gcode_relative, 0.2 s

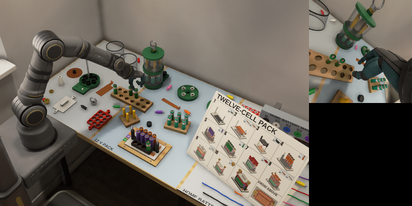R 521 -153 943, 0 -1 -100, 92 -38 0, 16, tips 12 20 104, 13 60 106, 5 37 62. Base. Camera -459 -913 2029, 60 40 -69, 56 -83 0

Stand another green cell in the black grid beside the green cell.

G91 G1 X14.2 Y14.6 Z-12.4 A0.6 B0.0 C2.8 S15.2
